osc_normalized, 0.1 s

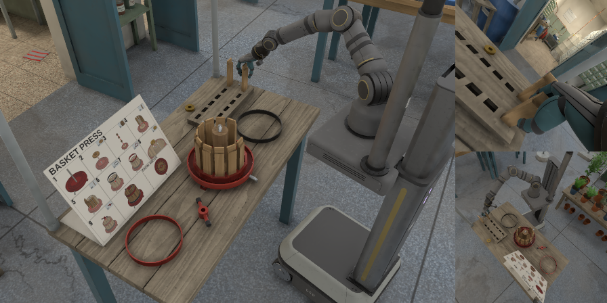R 637 -17 106, 0 0 -100, 98 21 0, 26, tips 13 20 105, 18 58 106, 3 58 105. Base. Camera -333 1114 1108, 49 -52 -70, -73 -69 0

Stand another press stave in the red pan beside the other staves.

[0.000, 0.000, 0.000, 0.000, 0.000, 0.000, 0.52, 0.001, 0.030, 0.000, 0.000, -0.040, -0.001, 0.000, -0.034, 0.000, 0.000, 0.000, 0.000]
